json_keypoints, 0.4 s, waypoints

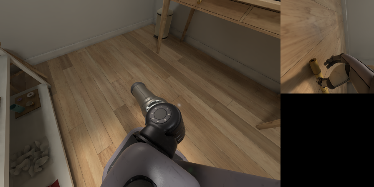R 272 -468 37, -20 -42 -88, 90 -43 0, 38, tips 13 14 104, 20 65 105, 6 65 105, -8 34 56. Base. Head -55 58. Camera 90 -58 915, 30 -43 -85, -82 -57 0
{"arm": {"points": [296.0, -416.9, 143.4, 245.5, -455.1, 37.4, 297.8, -480.1, 37.3], "thumb": [12.7, 14.3, 104.1], "index": [20.1, 64.6, 105.3], "middle": [5.5, 65.0, 105.4], "ring": [-8.4, 33.9, 55.9]}, "base": [0.0, 0.0, 0.000], "head": [-0.961, 1.011]}

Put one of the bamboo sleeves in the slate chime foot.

{"arm": {"points": [292.3, -425.5, 120.8, 241.4, -462.9, 14.7, 293.7, -488.7, 14.7], "thumb": [12.8, 14.4, 104.0], "index": [20.2, 64.5, 105.3], "middle": [5.5, 65.1, 105.4], "ring": [-8.6, 33.9, 56.3]}, "base": [0.0, 0.0, -0.001]}
